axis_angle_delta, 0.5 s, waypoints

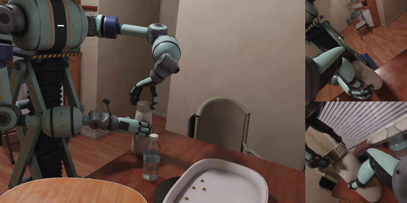R 457 152 871, 0 94 -34, 100 0 0, 72, tips 16 3 124, 21 90 126, 4 91 125, -13 91 121. L 458 163 967, 1 0 -100, 100 -6 1, 74, tips 15 -3 124, 21 -91 125, 4 -91 125, -13 -92 122. Camera 1022 -782 1306, -47 84 -28, 86 51 9

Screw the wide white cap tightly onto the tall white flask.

right position: 0.0 0.1 0.0; rotation: 0.86 -0.17 0.48 0.1; gripper: 5.8; thumb: 0.0 3.5 -0.5; index: -0.1 -1.6 -0.1; middle: 0.0 -1.2 -0.1; ring: 0.0 -0.6 0.0
left position: -0.1 0.1 0.0; rotation: -0.02 0.02 1.00 27.0; thumb: 0.0 0.0 0.0; index: 0.0 -0.1 0.0; middle: 0.0 0.0 0.0; ring: 0.0 0.0 0.0
